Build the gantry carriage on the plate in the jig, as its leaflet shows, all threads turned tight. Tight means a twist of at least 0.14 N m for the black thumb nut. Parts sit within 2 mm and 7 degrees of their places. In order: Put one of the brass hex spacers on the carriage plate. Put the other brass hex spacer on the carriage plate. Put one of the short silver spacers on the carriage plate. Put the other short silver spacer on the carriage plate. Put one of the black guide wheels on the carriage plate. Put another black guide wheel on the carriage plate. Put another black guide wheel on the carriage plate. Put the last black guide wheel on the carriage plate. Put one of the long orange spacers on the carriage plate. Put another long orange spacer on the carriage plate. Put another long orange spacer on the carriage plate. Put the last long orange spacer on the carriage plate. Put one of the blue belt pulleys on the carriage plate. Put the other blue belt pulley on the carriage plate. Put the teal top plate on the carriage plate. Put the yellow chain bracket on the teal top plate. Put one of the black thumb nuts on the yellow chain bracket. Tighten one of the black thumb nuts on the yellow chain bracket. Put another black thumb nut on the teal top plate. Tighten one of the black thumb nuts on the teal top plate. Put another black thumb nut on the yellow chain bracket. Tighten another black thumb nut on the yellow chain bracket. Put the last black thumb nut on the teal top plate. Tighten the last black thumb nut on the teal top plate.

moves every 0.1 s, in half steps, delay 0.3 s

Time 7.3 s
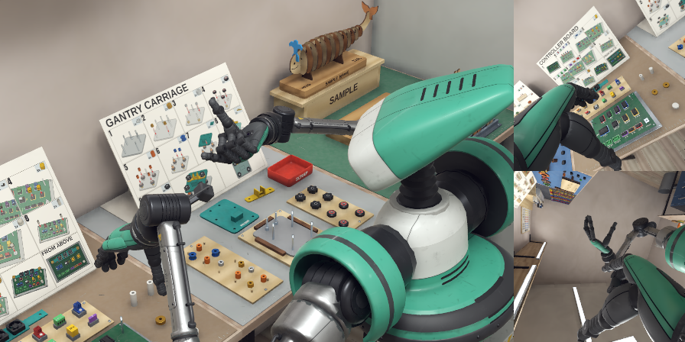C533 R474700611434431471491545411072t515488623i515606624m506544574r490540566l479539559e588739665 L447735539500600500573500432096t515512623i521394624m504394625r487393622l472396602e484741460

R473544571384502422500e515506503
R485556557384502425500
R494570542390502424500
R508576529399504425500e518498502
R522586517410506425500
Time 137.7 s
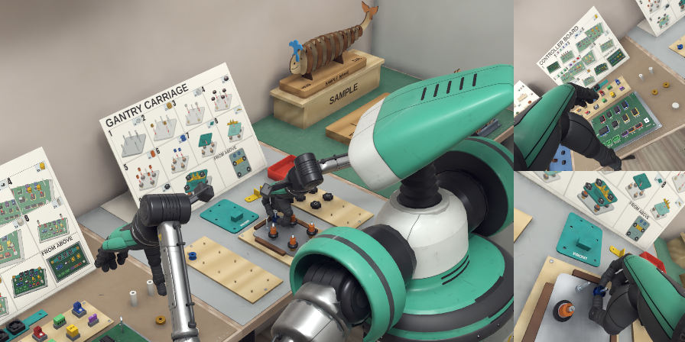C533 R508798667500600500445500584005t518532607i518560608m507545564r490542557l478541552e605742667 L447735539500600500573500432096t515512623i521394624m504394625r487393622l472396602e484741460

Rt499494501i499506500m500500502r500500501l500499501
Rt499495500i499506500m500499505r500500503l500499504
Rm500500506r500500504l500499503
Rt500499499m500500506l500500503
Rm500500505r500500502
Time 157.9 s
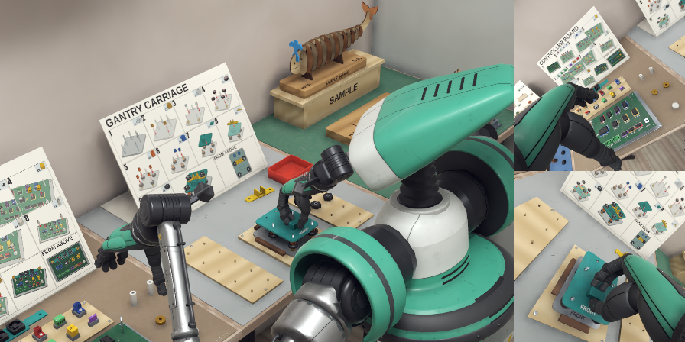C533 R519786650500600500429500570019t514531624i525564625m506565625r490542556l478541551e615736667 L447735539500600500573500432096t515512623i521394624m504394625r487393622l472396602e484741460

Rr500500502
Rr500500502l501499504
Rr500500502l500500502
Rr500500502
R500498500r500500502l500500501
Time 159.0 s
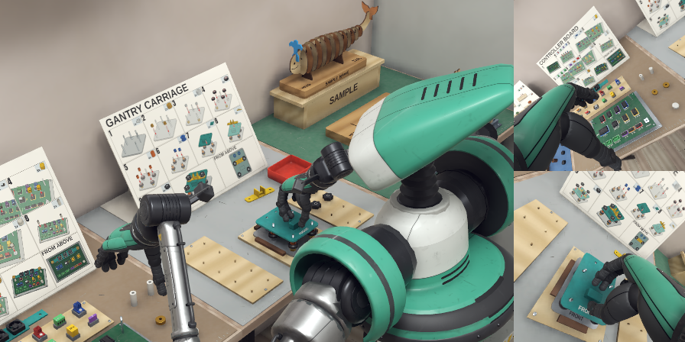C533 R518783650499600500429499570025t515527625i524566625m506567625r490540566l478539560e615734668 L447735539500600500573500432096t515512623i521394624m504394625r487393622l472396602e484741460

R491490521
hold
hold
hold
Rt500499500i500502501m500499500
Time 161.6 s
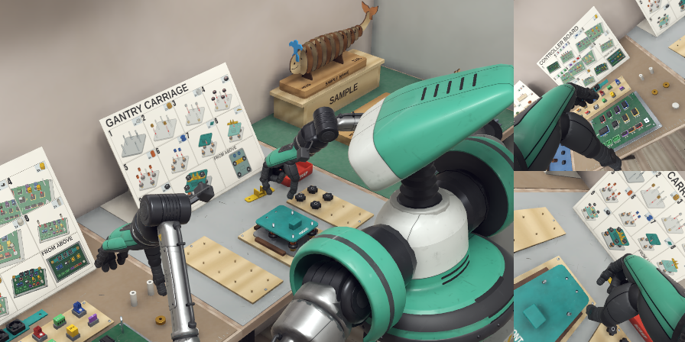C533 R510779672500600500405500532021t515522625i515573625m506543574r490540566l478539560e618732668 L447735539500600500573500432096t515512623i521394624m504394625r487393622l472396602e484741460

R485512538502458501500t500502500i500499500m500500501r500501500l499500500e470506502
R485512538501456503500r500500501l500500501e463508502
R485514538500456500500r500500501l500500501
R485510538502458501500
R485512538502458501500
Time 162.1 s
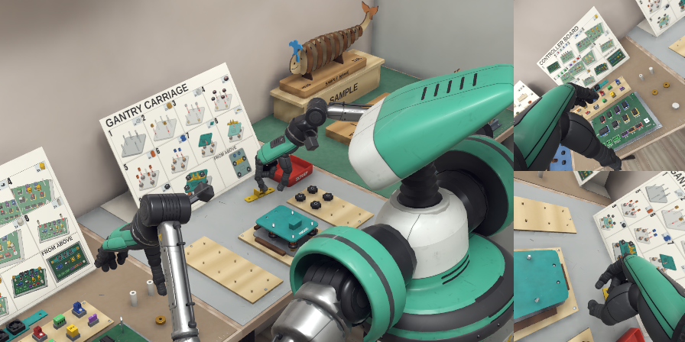C533 R505783683500600500400500494013t515527624i516567625m506543573r490540565l478539559e612734668 L447735539500600500573500432096t515512623i521394624m504394625r487393622l472396602e484741460

R487512539500458500500
R484514540501460498500
R484512540503466499500
R487512535502472501500
R489510531502480501500
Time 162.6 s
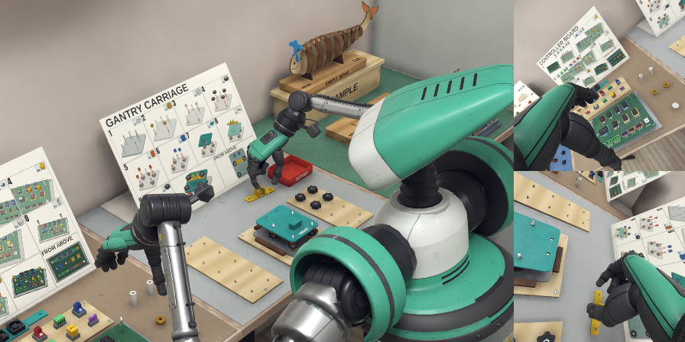C533 R501786693500600500410499456018t515523624i515570625m506543575r490540566l478539560e597737667 L447735539500600500573500432096t515512623i521394624m504394625r487393622l472396602e484741460

R491510528503488499500
R494508520501494498500
hold
hold
hold
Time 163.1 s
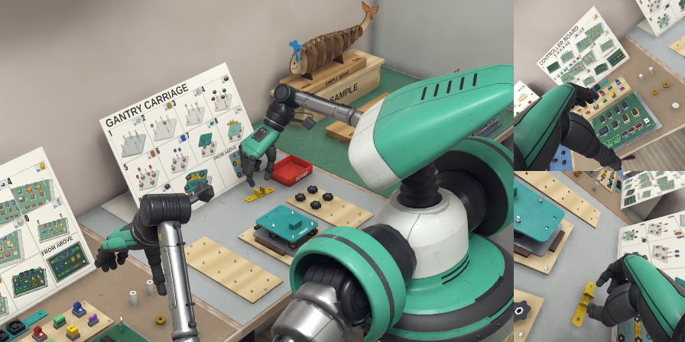C533 R498789701499600501421500438018t515523624i515570625m506543575r490540566l478539560e574736661 L447735539500600500573500432096t515512623i521394624m504394625r487393622l472396602e484741460

hold
hold
R502510501
R502520501
R502528501
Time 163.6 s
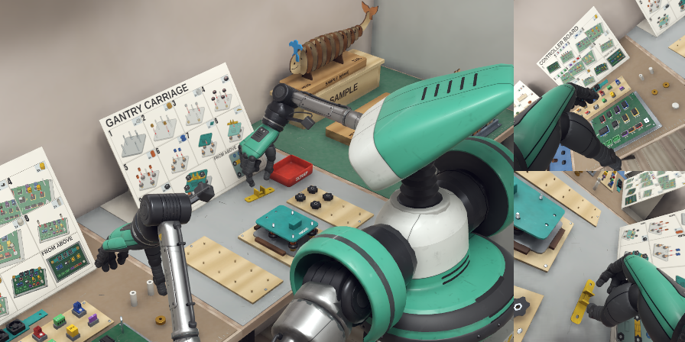C533 R498790702500600501421500438018t515523624i515570625m506543575r490540566l478539560e569734658 L447735539500600500573500432096t515512623i521394624m504394625r487393622l472396602e484741460

R501528503e471502479
R500524500e473500480
R500516500502500501500e483502486
R501510498
hold
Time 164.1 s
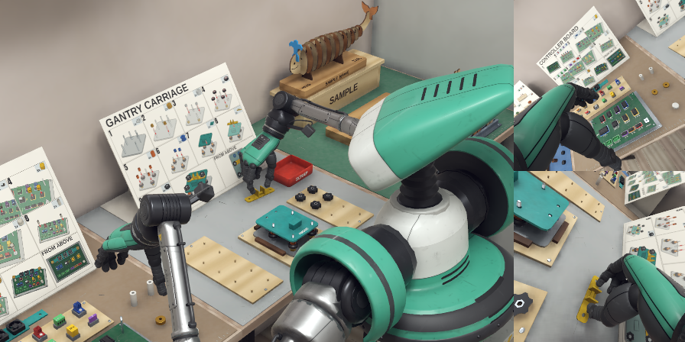C533 R498796703500600501421500438018t515523624i515570625m506543575r490540566l478539560e565736655 L447735539500600500573500432096t515512623i521394624m504394625r487393622l472396602e484741460

hold
Rt500503500i499498500
Rt500505500i500492500
Rt500505500i500490500
Rt500505500i500495500
Rt501500500
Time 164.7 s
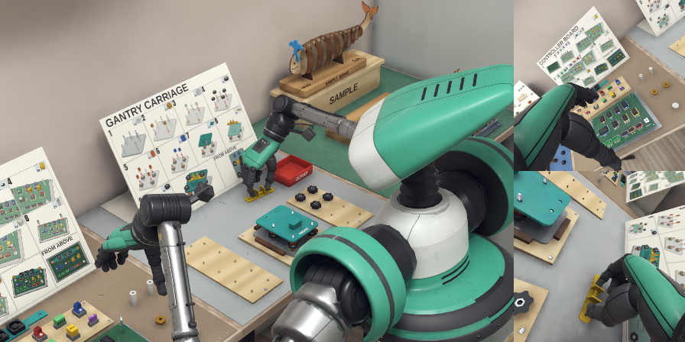C533 R498798702499600501421500438018t515524624i515570625m506543575r490540566l478539560e562736653 L447735539500600500573500432096t515512623i521394624m504394625r487393622l472396602e484741460

Rt501505499i501496499m500500499r500500499
Rt501508498i502491497m500500497r500500497l501500497
Rt501511497i502488496
Rt500511497m500500497r500500497
Rt500512497m500500497r500500497l501501497
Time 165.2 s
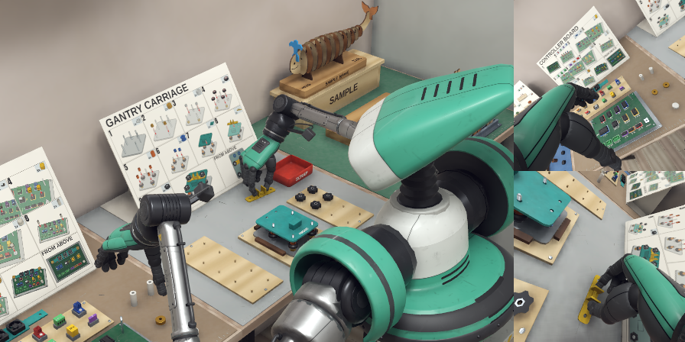C533 R498798702499600501421500438011t515528625i515563626m506543574r490540566l478539560e563736653 L447735539500600500573500432096t515512623i521394624m504394625r487393622l472396602e484741460

Rm500500497
Rt501512497m500500497r500500497l500500498
Rm500500497r500500497l500500498
hold
Rm500500497r500501497l500501498
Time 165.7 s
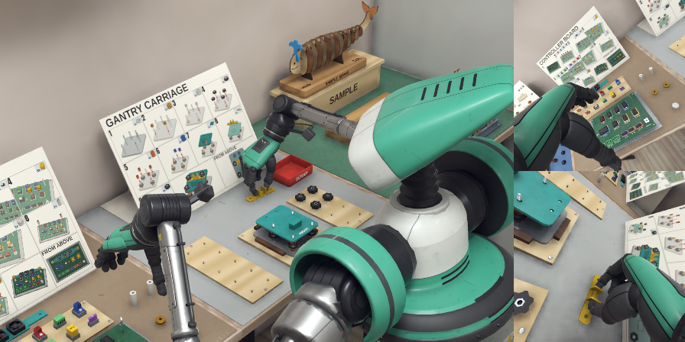C533 R498798702499600501421500438009t515529624i516562625m506544569r490540561l479540555e563736653 L447735539500600500573500432096t515512623i521394624m504394625r487393622l472396602e484741460

R500486500e507498507
R499464502t502512497m500500497l500501499e537496527
R502452494e570502546
R507456478500498500500m500501498r499501499l500501499e587508547
R511464464e579508537
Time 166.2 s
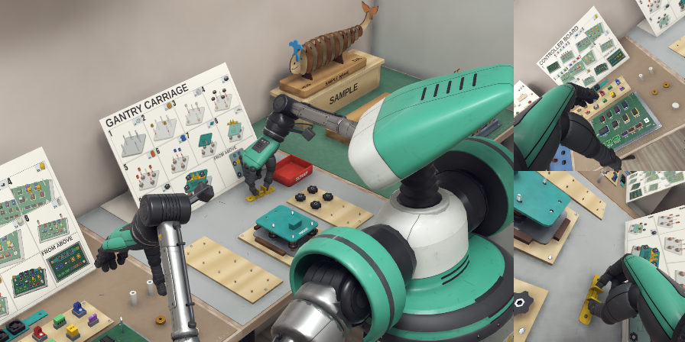C533 R498797702499600501421500438009t515529624i516562625m506544565r490541557l479540552e563736654 L447735539500600500573500432096t515512623i521394624m504394625r487393622l472396602e484741460

R514470449497496501500e575508527
R518472428497494501500r500502499e578506522
R523482413499492502500e578508520
R525484407499490502500
R528488406498490499500
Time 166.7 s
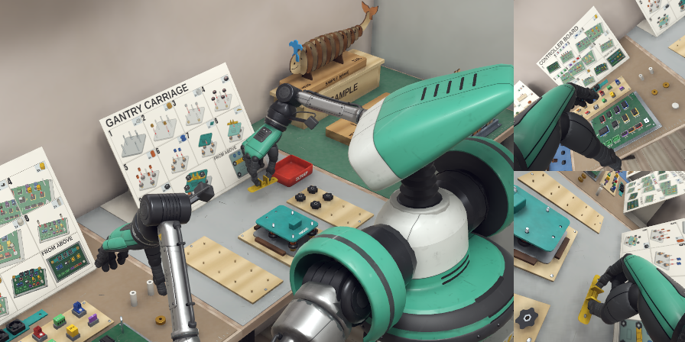C533 R500786696500600501422500437010t515529624i516562625m507545563r490542556l478542551e584737664 L447735539500600500573500432096t515512623i521394624m504394625r487393622l472396602e484741460

R527488408498490499500
R523490413497490501500
R520494425499492502500
R518500440e523498501
R513506458498498499500e516496501
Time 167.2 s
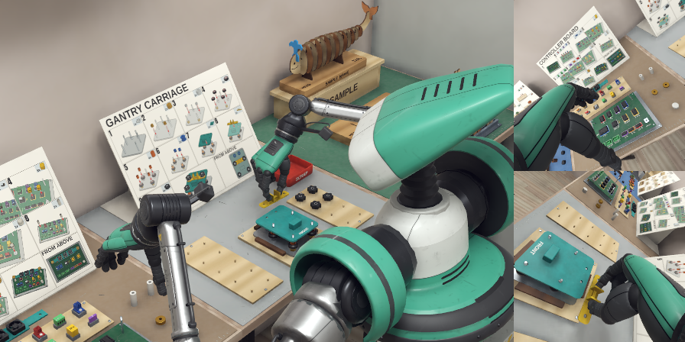C533 R507782671500600501427501431010t515529624i516562625m507545563r490543556l478542551e602738668 L447735539500600500573500432096t515512623i521394624m504394625r487393622l472396602e484741460

R507506474
hold
R499500497
hold
hold
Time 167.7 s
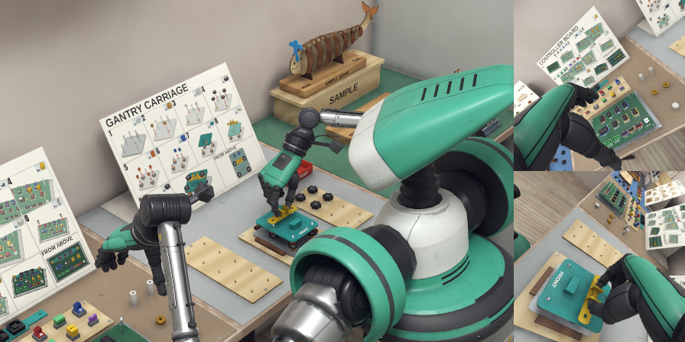C533 R511782657499600501430500429010t515529624i516562625m507545563r490543556l478542551e608738668 L447735539500600500573500432096t515512623i521394624m504394625r487393622l472396602e484741460

R502504501500498500500
R502508501502496501500
R502512501502496501500
R500512500t501509498i501492498
R500508500t500503499i500497499
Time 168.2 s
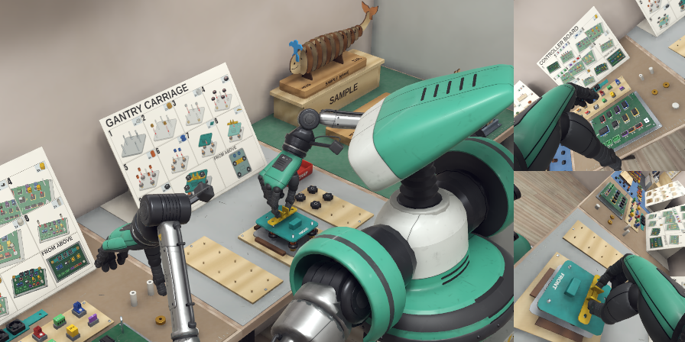C533 R511783657499600501431500428010t515529624i516562625m507545563r490543556l478542551e608738668 L447735539500600500573500432096t515512623i521394624m504394625r487393622l472396602e484741460

Rt500499500i500501500
Rt500499500i500501500
Rt500498500i500502500
Rt500498500i500502500
Rt500496500i500505500m500500502r500499501l500499501
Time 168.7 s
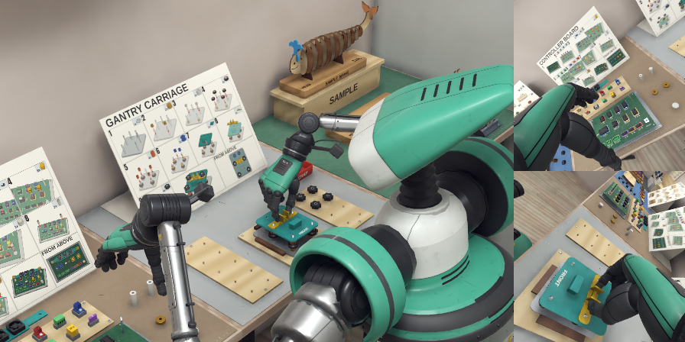C533 R511785657499600501432500427011t515527624i515563625m507545563r490543556l478542551e608739667 L447735539500600500573500432096t515512623i521394624m504394625r487393622l472396602e484741460

Rt500498500i500505500r500499502
Rm500498507r500498506l501498505
Rm500498508r500499504l501499504
Rm500499507r500499507
Rm500500502r500499505l501499503
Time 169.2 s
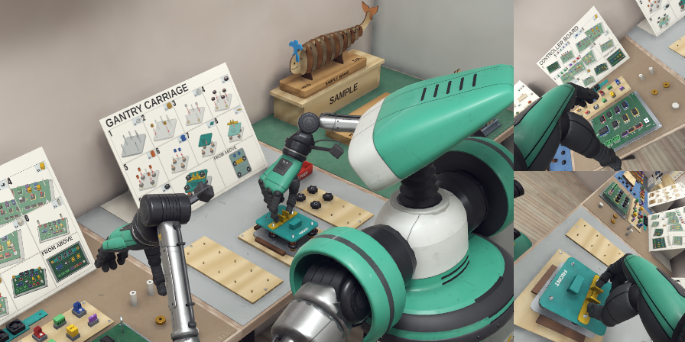C533 R511785657499600501432500427018t515524624i515568625m506545564r490542557l478541552e608739667 L447735539500600500573500432096t515512623i521394624m504394625r487393622l472396602e484741460

Rm500500502r500499504
Rm500501502l500499502
Rr500500501l500500502
R500496500
R500486500
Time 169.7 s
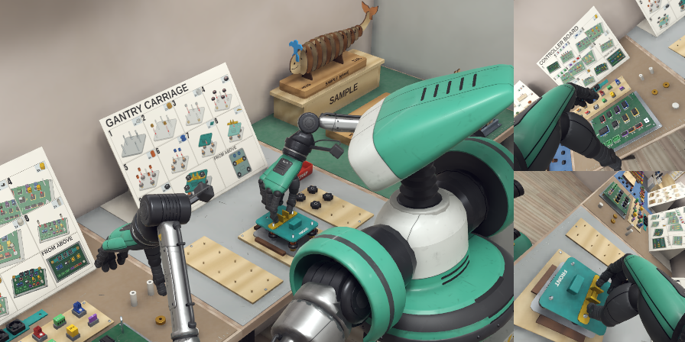C533 R511785657499600501432500427018t515524624i515570625m507543572r490540565l479539558e608739667 L447735539500600500573500432096t515512623i521394624m504394625r487393622l472396602e484741460

R502476501
R506466506
R511460512
R517468521
R519482526
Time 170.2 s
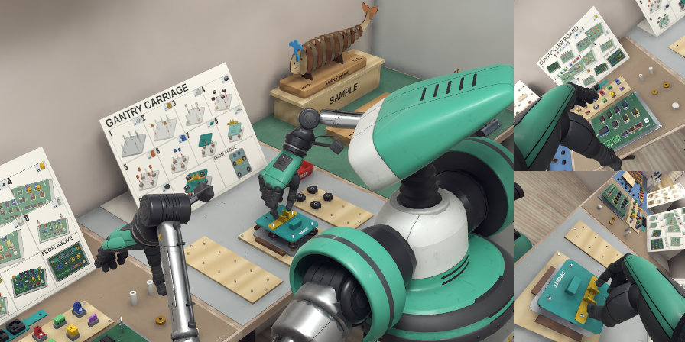C533 R511782657499600501432500427018t515524624i515570625m507543574r490540566l479539559e608738668 L447735539500600500573500432096t515512623i521394624m504394625r487393622l472396602e484741460

R512494518
R504498505
hold
hold
hold
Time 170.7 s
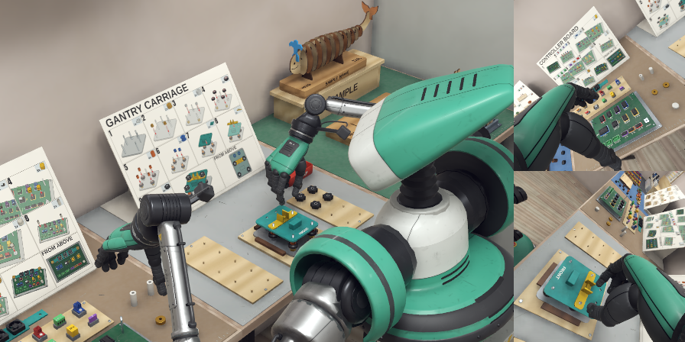C533 R515776662499600501432500427018t515524624i515570625m507543574r490540566l479539559e611736668 L447735539500600500573500432096t515512623i521394624m504394625r487393622l472396602e484741460

Ri500501500
Rt500496501i500506501m499500504
Rt500485502i501515502m499504521
Rt500474501i504526501m498525543
Rt500471498i505525499m499549545
Rt500479497i506519497m500556527
Rt500489497i505510497m502534507
Rm502518500
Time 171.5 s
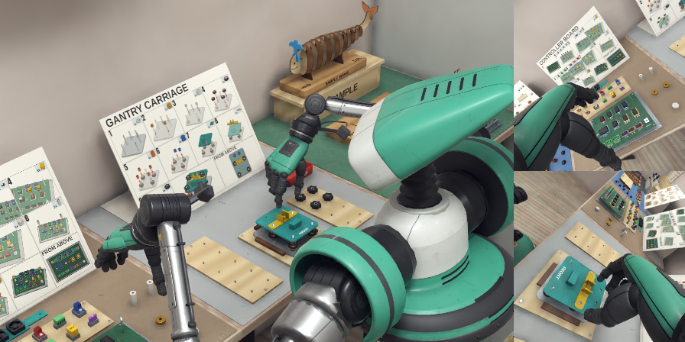C533 R515776662499600501432500427043t515509627i517586628m505548599r490540566l479539559e611736668 L447735539500600500573500432096t515512623i521394624m504394625r487393622l472396602e484741460

Rm501507499
Rt500506501i501500500m500498500
R504500505t500512502i500495500m500490500
R510502511500504500500t500516501i500490500m500488500
R512502515t500513500i500493499m500489500
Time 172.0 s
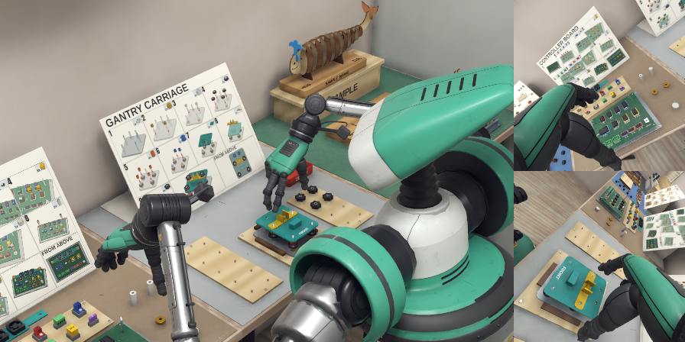C533 R515776662499600501432500427096t515488623i523602625m506605626r490540566l479539559e611736668 L447735539500600500573500432096t515512623i521394624m504394625r487393622l472396602e484741460

R512502515500506500500t500510500i500496498m500488500
R513504516500510500500t500511500i500494499m500488500
R514506519500514500500t500514500i500489500m500488500
R516510520500520500500i500488500m500488500
R517512521500524500500t500509500i500489500m500493500
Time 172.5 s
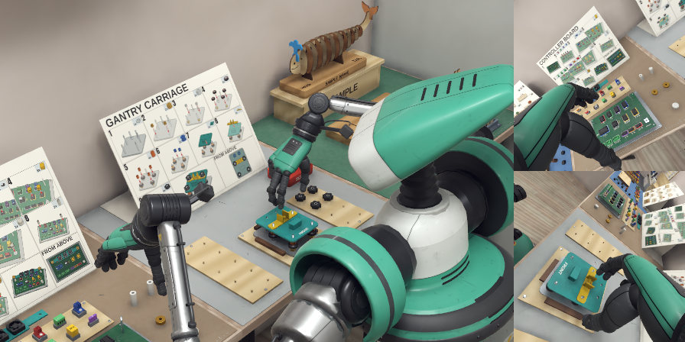C533 R517776664499600501430500429069t515507624i523592626m506589626r490540566l479539559e613736668 L447735539500600500573500432096t515512623i521394624m504394625r487393622l472396602e484741460

R518512524500526500500t500502500i500489500m500495500
R518510524500526500500t500502500i500495500m500496500e532488495
R518512524500526500500t500499500i500499500m500499500
R518510524500526500500t500505499i500498499m500497499r500500499l500500499
R518512524500526500500t500500499i500499500m500499500r499500500l500501500
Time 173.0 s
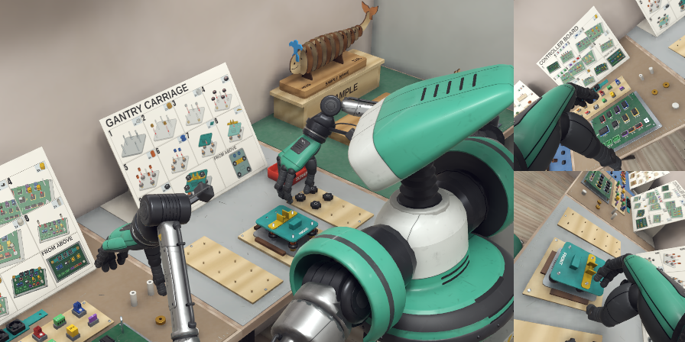C533 R521779670499600501417500444038t515522625i523575626m506573626r490540566l479539559e621736667 L447735539500600500573500432096t515512623i521394624m504394625r487393622l472396602e484741460

R519512522500526500500t500504499i500497499m500497499r500500499
R517514521500524500500t501507499i500496500m500496499r500500497l501501498
R516514523500524500500t501509498i500495499m500495498
R516512523500524500500t500497501i500501501m500502501r500500501l500499501
R517512521500524500500l500500502
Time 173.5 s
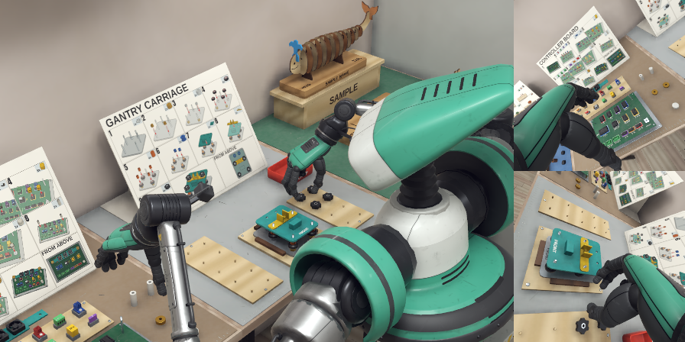C533 R526782676499600501406500466032t515524624i523571625m506570625r490540566l478539559e629734665 L447735539500600500573500432096t515512623i521394624m504394625r487393622l472396602e484741460

R516514520500522500500l500500502
R513514516500518500500
R511512512500512500500
R508510510502506501500
R506510509500504500500
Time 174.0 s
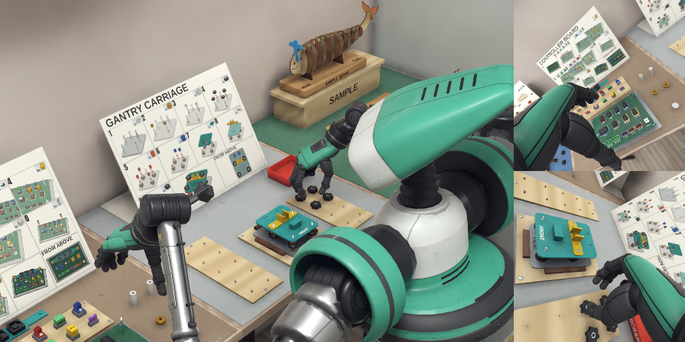C533 R531786682500600501401500487031t515524624i523571626m506570625r490540566l479539559e634733663 L447735539500600500573500432096t515512623i521394624m504394625r487393622l472396602e484741460

R506510509500504500500
hold
hold
hold
hold
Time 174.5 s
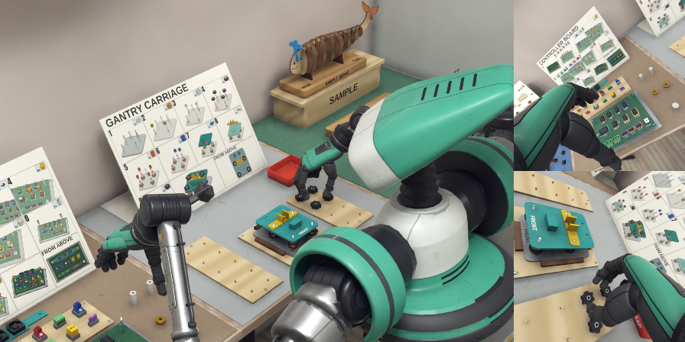C533 R533789685499600501400499495032t515523624i523571626m506570625r490540566l479540559e636733662 L447735539500600500573500432096t515512623i521394624m504394625r487393622l472396602e484741460

R500508500
R502520501
R502526501
R500528500
R500524500
R500516500
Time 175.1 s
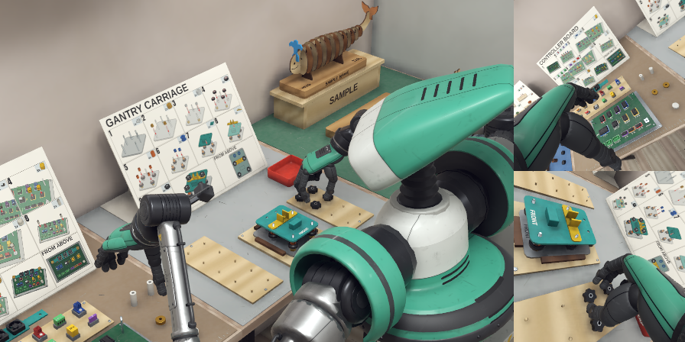C533 R533792686499600501400499495032t515523624i523571626m506570625r490540566l479540560e636734662 L447735539500600500573500432096t515512623i521394624m504394625r487393622l472396602e484741460

R500508500
hold
hold
Rt500503500i500496500m500497500
Rt500509500i500490500m500491500
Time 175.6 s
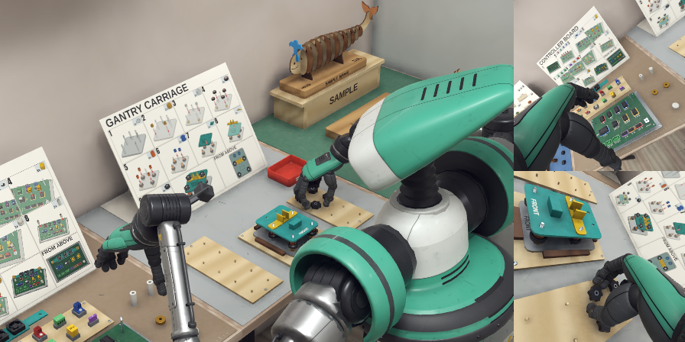C533 R533797686499600501400499495032t515523624i523571626m506570625r490540566l479540560e635735662 L447735539500600500573500432096t515512623i521394624m504394625r487393622l472396602e484741460

Rt500503500i500498500m500499500
Rt500508499i500496499m500497499r500500499l500500499
Rt501512497i499495498m500496498r500500497l500500497
Rt501515496i499492498m500492498l501500497
Rt501513496i499492498m500493498r500500497
Ri499491498r500500497l501501498
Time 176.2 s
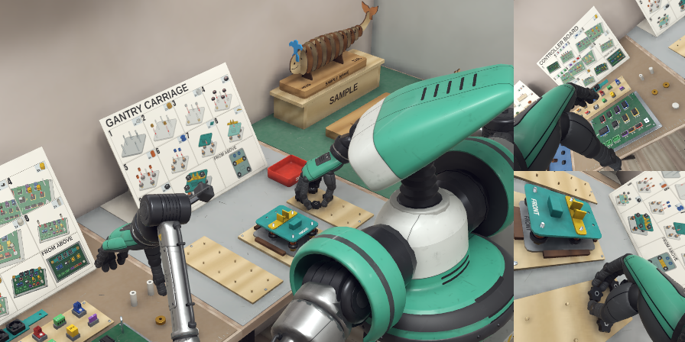C533 R533797686499600501400499495023t515529624i524566626m506566625r490540566l479540559e635735662 L447735539500600500573500432096t515512623i521394624m504394625r487393622l472396602e484741460

Rt501508497i499494498m500496498l501500498
Rt501508498r500500497l500500498
Rt501509498l500500498
R500498500i499495499r500501497l500500498
R500488500
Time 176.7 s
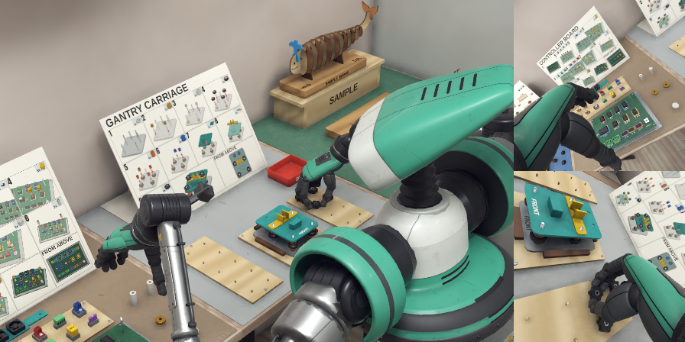C533 R533797686499600501400499495019t515530624i524564625m506564625r490540561l479540555e635735662 L447735539500600500573500432096t515512623i521394624m504394625r487393622l472396602e484741460

R498472499r500501498l500501498
R490454489
R482442476
R466444457m500496499r499501499l500501499
R454452439
